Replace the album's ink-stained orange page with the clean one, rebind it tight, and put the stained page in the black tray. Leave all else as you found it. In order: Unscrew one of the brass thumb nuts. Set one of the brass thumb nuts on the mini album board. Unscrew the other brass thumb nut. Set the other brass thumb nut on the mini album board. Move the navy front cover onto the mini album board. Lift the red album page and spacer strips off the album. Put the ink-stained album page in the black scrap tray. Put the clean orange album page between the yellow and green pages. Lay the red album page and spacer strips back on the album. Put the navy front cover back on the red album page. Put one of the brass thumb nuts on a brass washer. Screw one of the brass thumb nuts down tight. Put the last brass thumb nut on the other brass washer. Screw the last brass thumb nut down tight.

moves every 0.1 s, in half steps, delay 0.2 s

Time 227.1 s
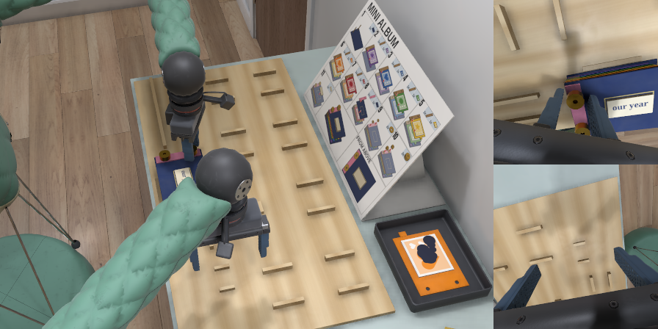C546 R487737417500600500403500477110e397715336 L464753502500600500491500400036e428689622

L499496502500388500500
L497498501500388500500
L497496501500388500500
L497496501500388500500
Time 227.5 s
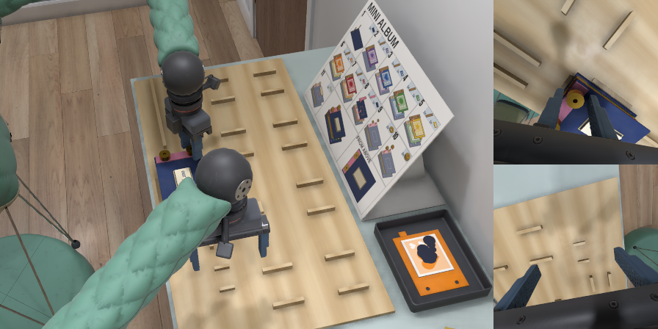C546 R487737417500600500403500477110e397715336 L464753502500600500568500427036e426683622

L499496502500414500500
L497498501500458500500
hold
hold
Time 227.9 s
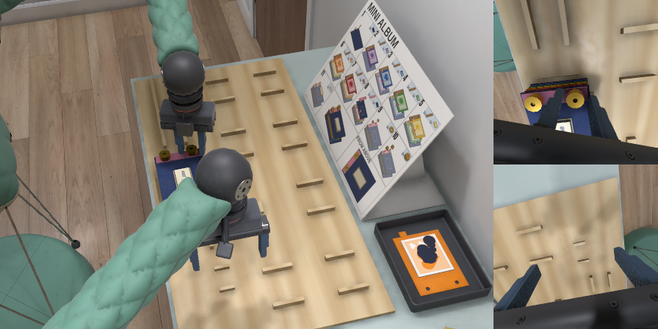C546 R487737417500600500403500477110e397715336 L464752502500600500600500494036e425676620

L497496501500500500500
hold
hold
L497496501500500500464
hold
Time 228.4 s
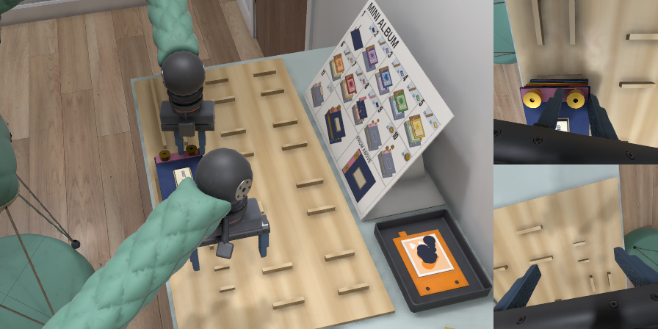C546 R487737417500600500403500477110e397715336 L464753502500600500600500499036e425676620

hold
L499498502
L499498502500526500500
L499498502500570500500
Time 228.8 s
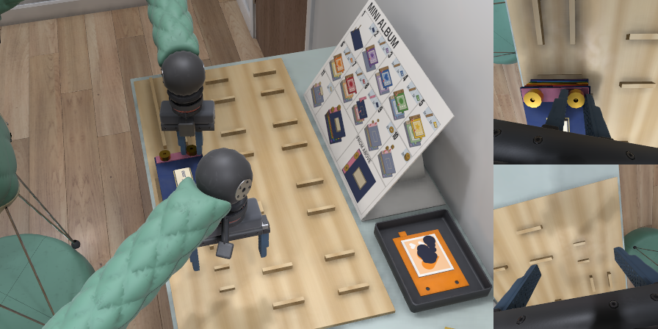C546 R487737417500600500403500477110e397715336 L464752502500600500600500499024e425676620

L497498501498600499500
L497498501498608499500
L497498501500612500500
L497498501500612500500
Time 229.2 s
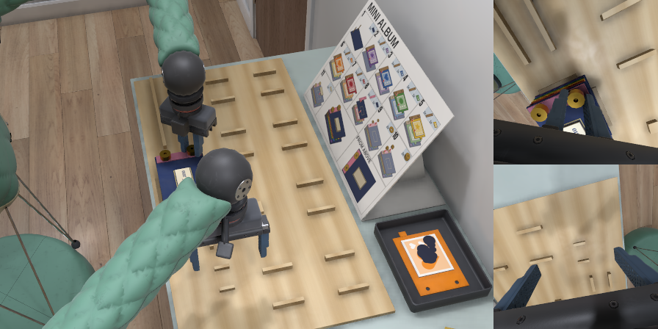C546 R487737417500600500403500477110e397715336 L464752502500600500585500448024e426680621

L497498501498612499500
L497498501498614499500
L497498501498614499500
L497498501500612500500e508528495
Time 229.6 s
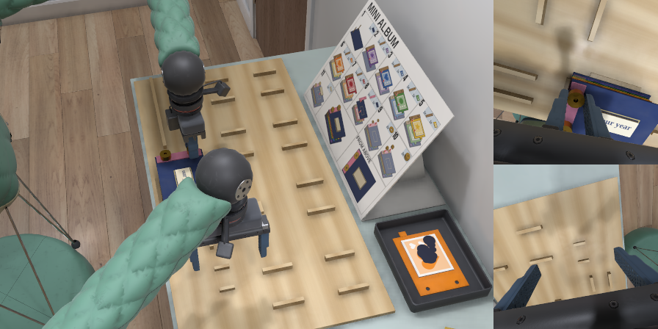C546 R487737417500600500403500477110e397715336 L464753502500600500519500402024e427687622

L497498501500610500500
L496498500500612500500
L497498498499612502500
L497498501499612502500
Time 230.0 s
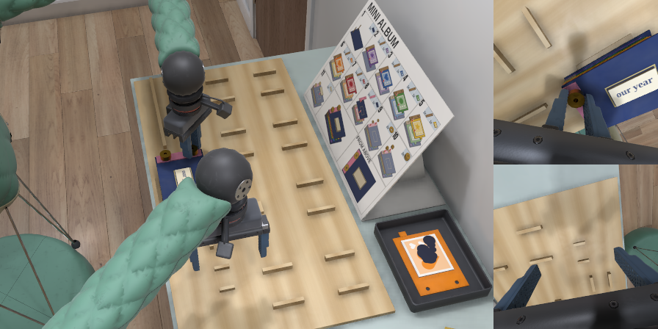C546 R487737417500600500403500477110e397715336 L464753502500600500449500414024e428692623

L497498501500612500500
L497498501498612499500
L497498501499612502500
L497498501499612502500e506518490
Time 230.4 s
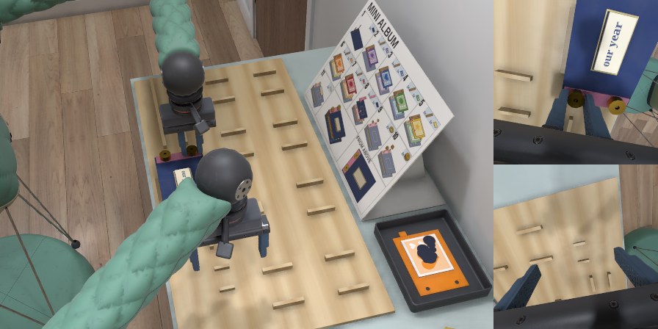C546 R487737417500600500403500477110e397715336 L464753502500600501400500490024e429697623

L496498500500612500500
L496498500500614500500
L497498501500612500500
L497498501499614502500
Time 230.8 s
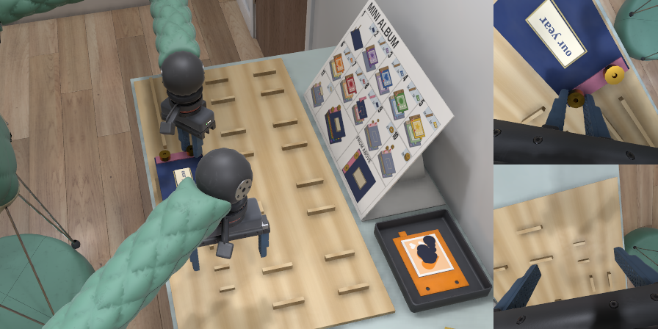C546 R487737417500600500403500477110e397715336 L464753502500600500425500566024e429700623

L497498501500614500500
L497498501500612500500
L497498501500612500500
L497498501500614500500
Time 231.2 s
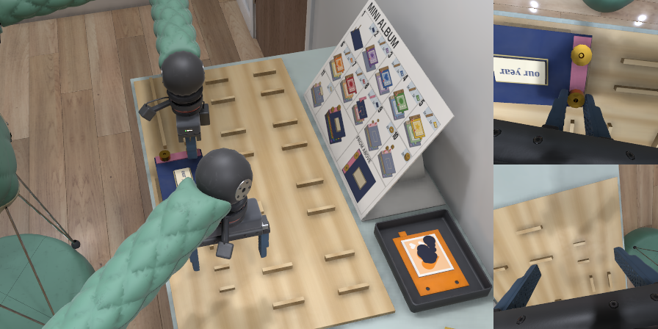C546 R487737417500600500403500477110e397715336 L464753502500600500489500599024e430704623

L497498501500612500500
L497498501500612500500
L497498501500586500500
L497498501500544500500
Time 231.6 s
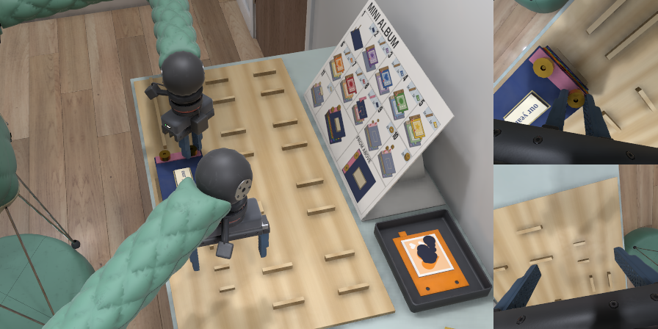C546 R487737417500600500403500477110e397715336 L464753502500600500573500568024e430707623

hold
hold
L496498502500500500514
L496498502500500500513
hold
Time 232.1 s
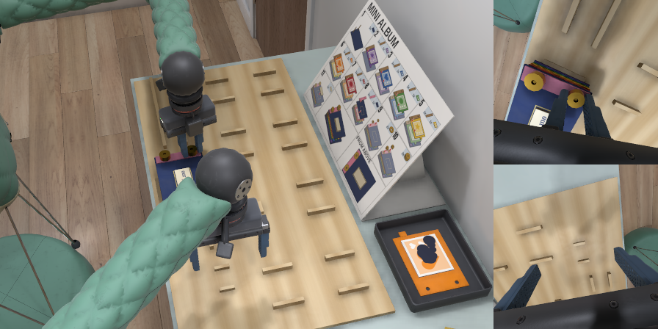C546 R487737417500600500403500477110e397715336 L464753502500600500590500543024e430708623

L497498501
L497498501500492500500
L497496501500454500500
L497496501500414500500
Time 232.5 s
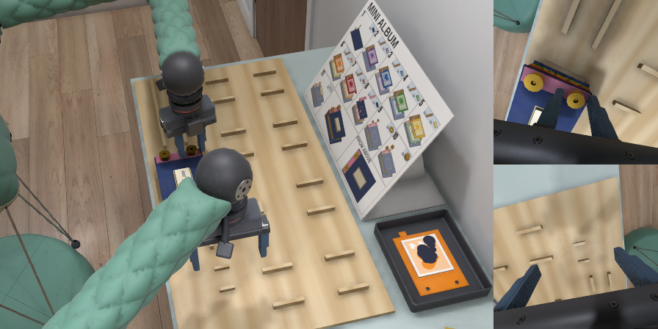C546 R487737417500600500403500477110e397715336 L464753502500600500590500544037e430708623

L499496502500396500500
L499498502500392500500
L497496501500390500500
L497496501500390500500
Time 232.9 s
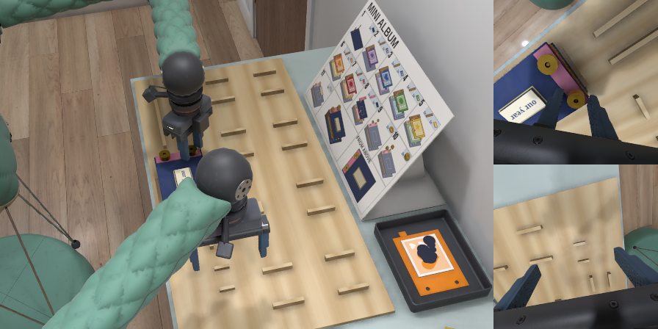C546 R487737417500600500403500477110e397715336 L464753502500600500548500588037e430707623

L497496501500390500500e501486494
L497498501500392500500
L497496501500390500500
L497498501500392500500
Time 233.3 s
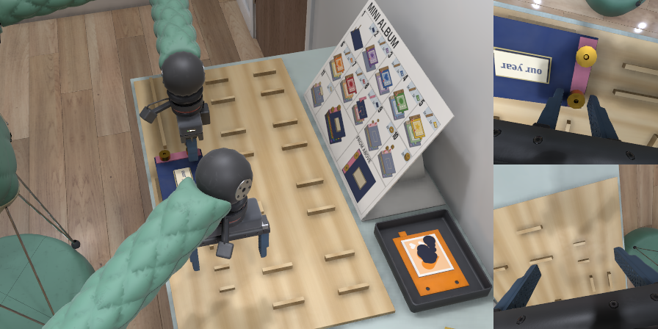C546 R487737417500600500403500477110e397715336 L464753502500600500469500595037e430704623

L499496502500392500500
L499496502500392500500
L497496501501388498500
L497496501501390498500
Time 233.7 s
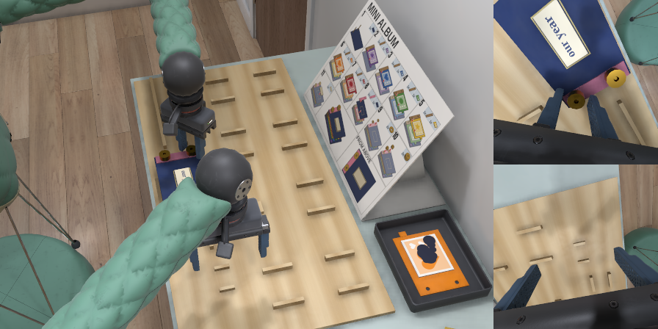C546 R487737417500600500403500477110e397715336 L464753502499600500416500554037e429701623

L497496501500392500500
L497498501500392500500
L497498501500390500500
L497496501498390499500
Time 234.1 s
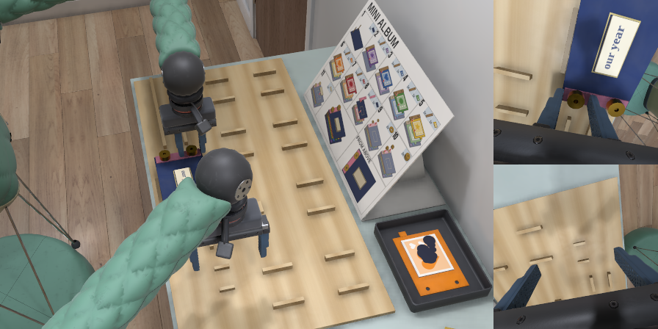C546 R487737417500600500403500477110e397715336 L464753502499600500406500466037e429697623

L497496501499390497500e499480495
L497496501501392498500
L497496501500392500500
L499496502500392500500
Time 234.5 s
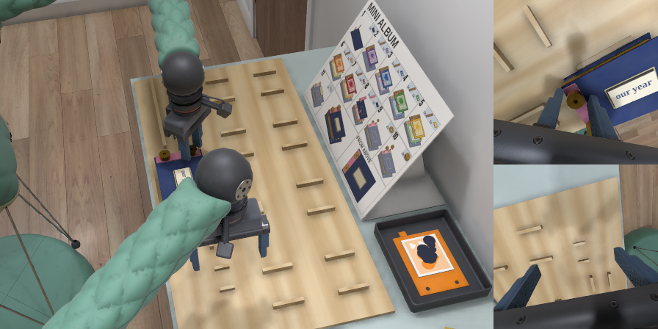C546 R487737417500600500403500477110e397715336 L464753502500600500461500408037e428693623

L499496502500392500500
L497498501500392500500e499474486
L497496501500392500500
L497496501500388500500
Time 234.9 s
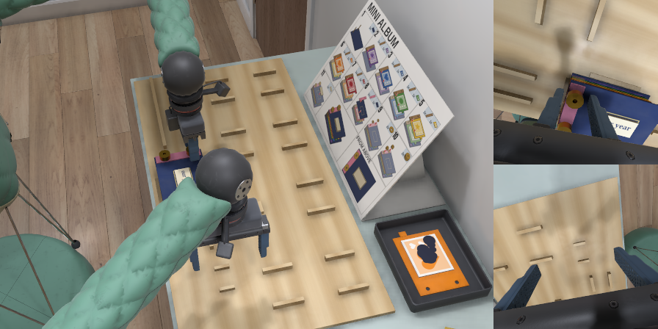C546 R487737417500600500403500477110e397715336 L464753502500600500538500408037e427687622

L497496501500390500500
L497496501500398500500
L497496501500438500500
L497496501500478500500
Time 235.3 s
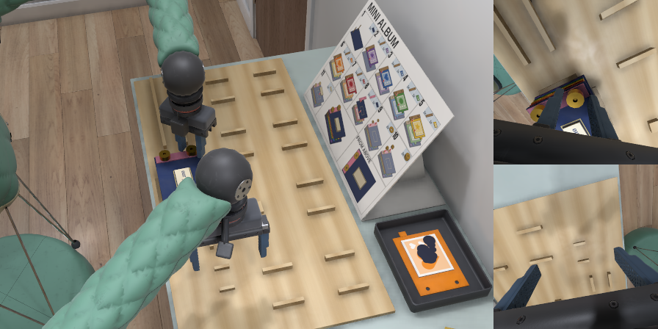C546 R487737417500600500403500477110e397715336 L464753502500600500593500464037e426680621

hold
hold
L497498501500500500463
hold
hold
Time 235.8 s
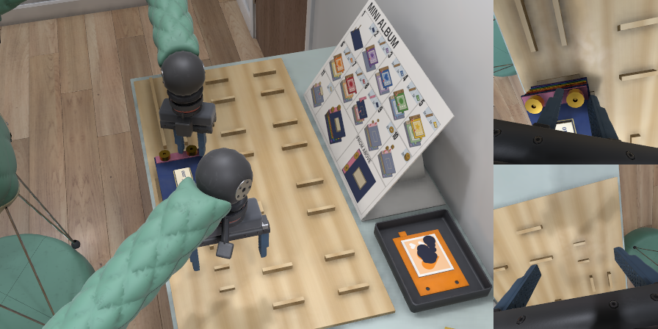C546 R487737417500600500403500477110e397715336 L464752502500600500598500482037e425678621

hold
L497496501498508499500
L497496501498544499500
L496496502500584500500
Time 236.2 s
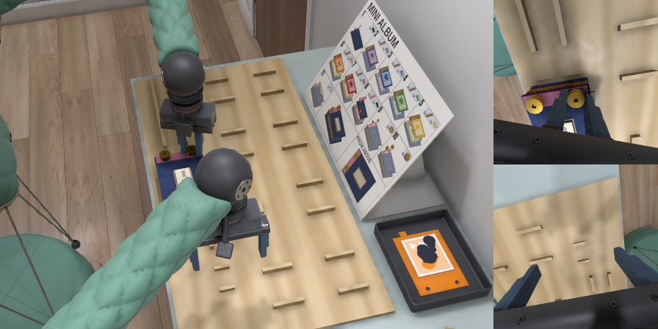C546 R487737417500600500403500477110e397715336 L464753502500600500598500482023e425678620

L498498503500602500500
L499498502500606500500
L499496502500608500500
L497498501500608500500
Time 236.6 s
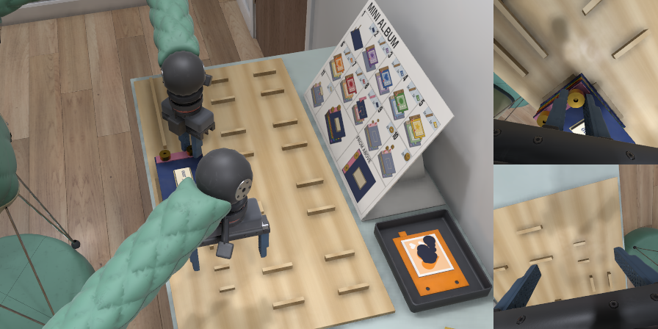C546 R487737417500600500403500477110e397715336 L464753502499600500571500430023e426683622

L497498501498610499500
L497498501498606499500
L497498501498608499500
L498498499500606500500
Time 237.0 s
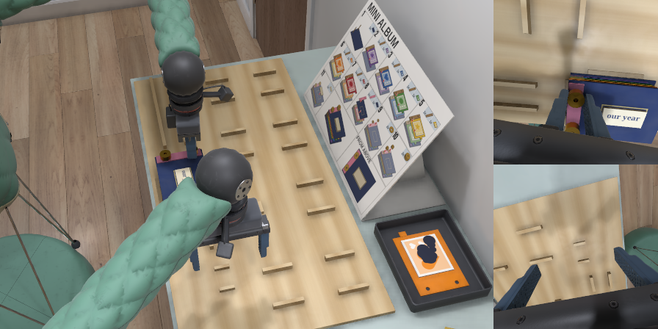C546 R487737417500600500403500477110e397715336 L464753502500600500499500400023e428689623

L498498499500606500500
L497498501500608500500
L496498500500608500500
L496498500500606500500
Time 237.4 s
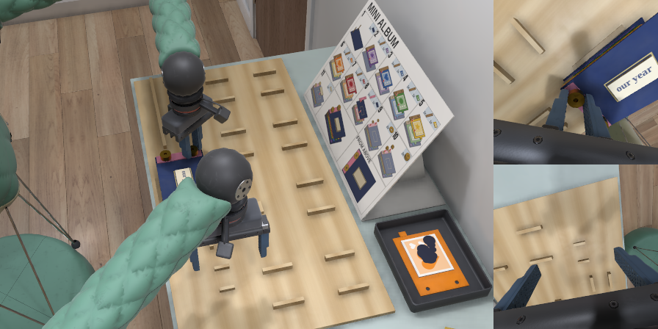C546 R487737417500600500403500477110e397715336 L464753502500600500428500431023e428694623

L496498500499608502500e505520496
L496498500499608502500
L496498500500608500500
L496498500500606500500
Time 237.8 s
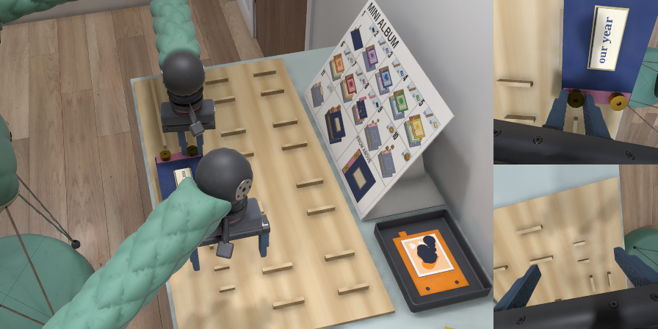C546 R487737417500600500403500477110e397715336 L464753502500600500400500502023e429698623

L496498500499610502500
L496498500499610502500
L495498501500608500500
L496498502500610500500
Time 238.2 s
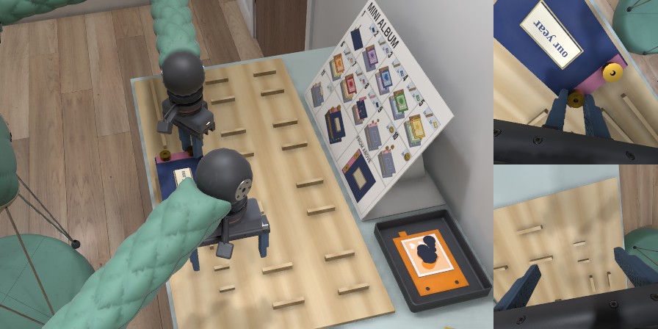C546 R487737417500600500403500477110e397715336 L464753502500600500431500572024e429701623

L497498501500610500500
L497498501500600500500
L497498501500564500500
L497498501500526500500
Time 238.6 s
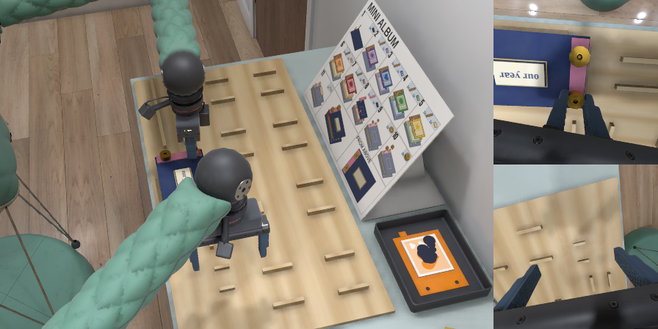C546 R487737417500600500403500477110e397715336 L464753502500600500503500600022e430705623

hold
hold
L497498501500532500500
L497498501500558500500
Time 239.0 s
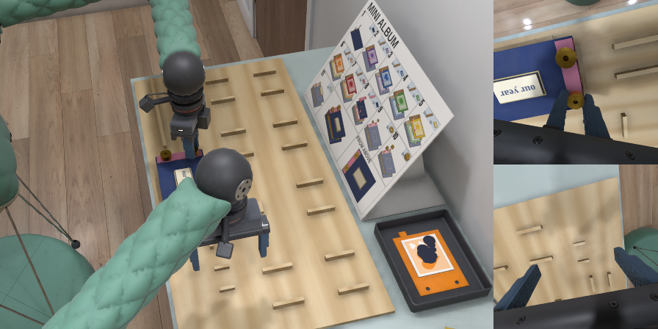C546 R487737417500600500403500477110e397715336 L464753502500600500521500598022e430706623

L497498501500544500500
L497498501501518498500
hold
L497498501500502500500
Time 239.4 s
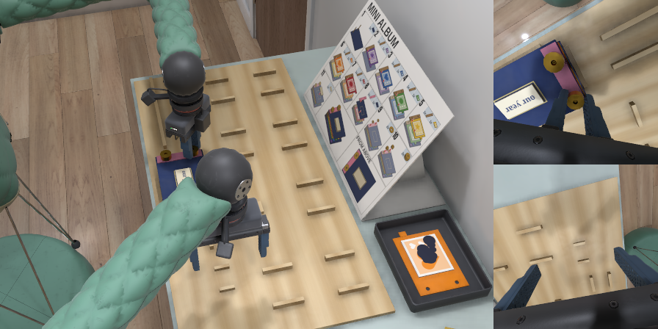C546 R487737417500600500403500477110e397715336 L464753502500600500546500589024e430707623

L497498501500502500514
L496498500500502500513
hold
L497496501
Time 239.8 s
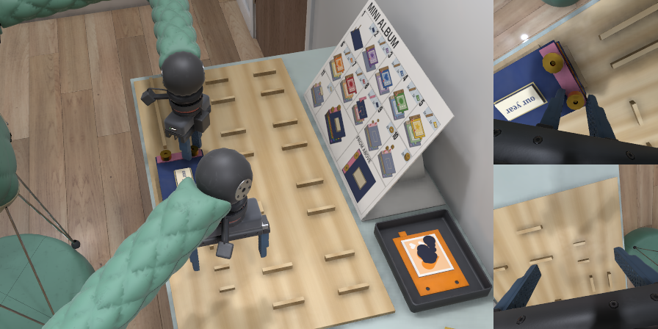C546 R487737417500600500403500477110e397715336 L464753502500600500547500588038e430706623

hold
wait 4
L497484501500500500518
L497468501500498500500
L497448501500490500500
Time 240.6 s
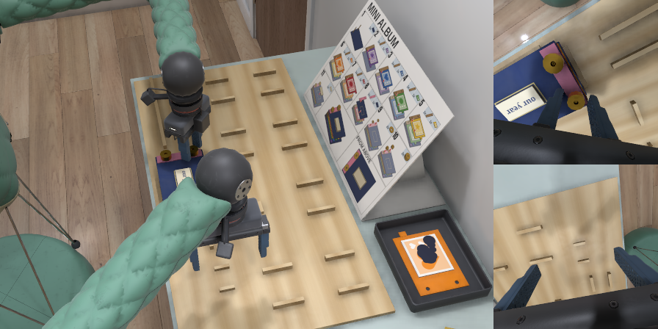C546 R487737417500600500403500477110e397715336 L464753502500600500547500588037e430707623

L499434502500480500500
L496426507500474500500
L493430519500468500500
L486452555500464500500
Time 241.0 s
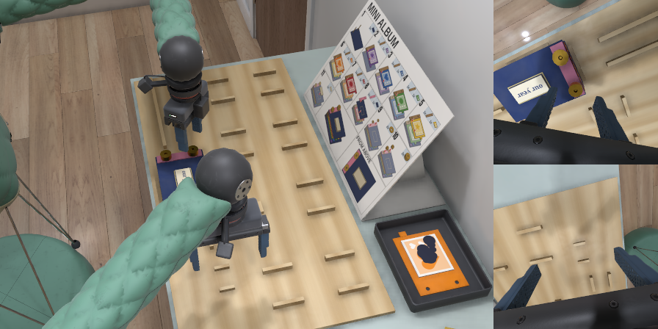C546 R487737417500600500403500477110e397715336 L464744502500600500541500591055e430701622

L479476590500462500500e466486573
L474490610498460499500
L473496607500460500500
L479498590500466500500
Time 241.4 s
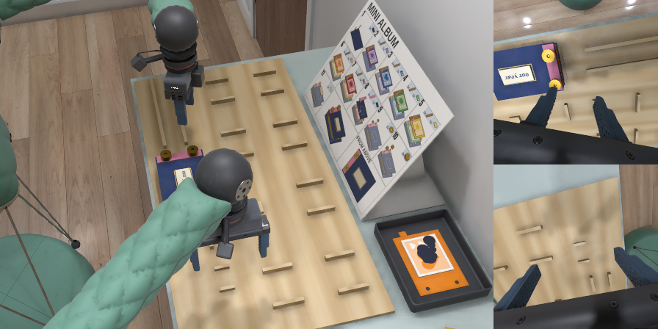C546 R487737417500600500403500477110e397715336 L462733512500600500516500599055e424695632

L484498570502474501500
L488498539502486501500
hold
hold
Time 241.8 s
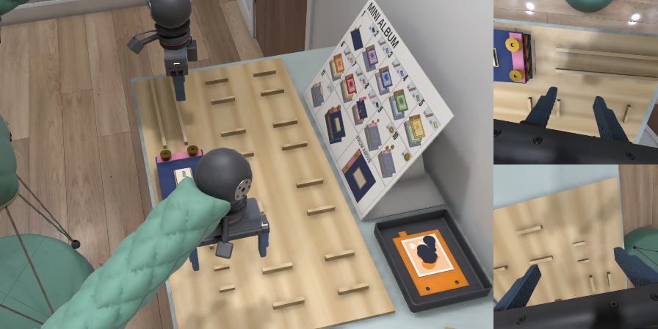C546 R487737417500600500403500478110e397715335 L457733532500600500491500600055e415695649

hold
hold
hold
hold
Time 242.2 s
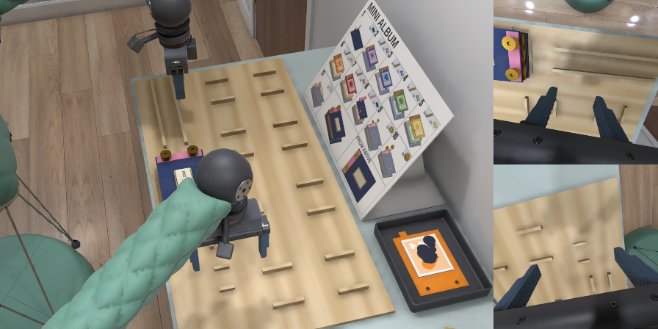C546 R487737417500600500403500477110e397715335 L457733533500600500489500599055e414695651

hold
hold
hold
hold
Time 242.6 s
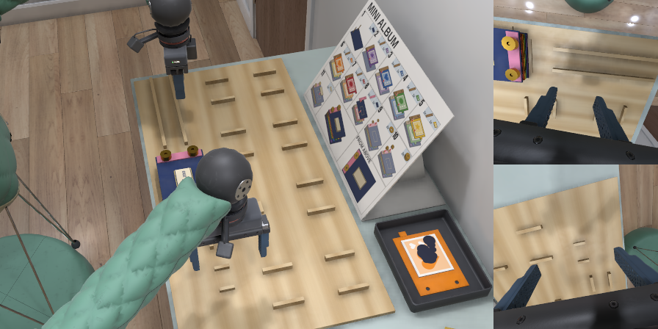C546 R487737417500600500403500477110e397715336 L457733533500600500489500599055e414695651

hold
hold
hold
hold
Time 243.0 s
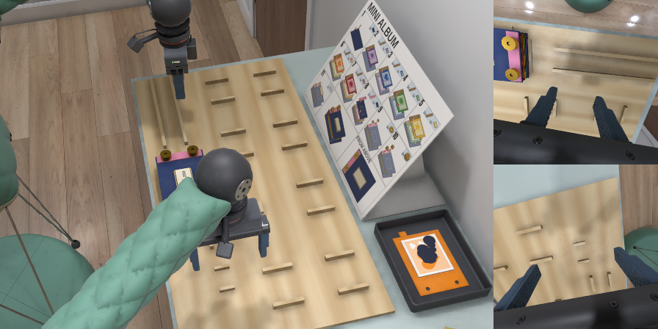C546 R487737417500600500403500477110e397715336 L457733533500600500489500599055e414695651

done
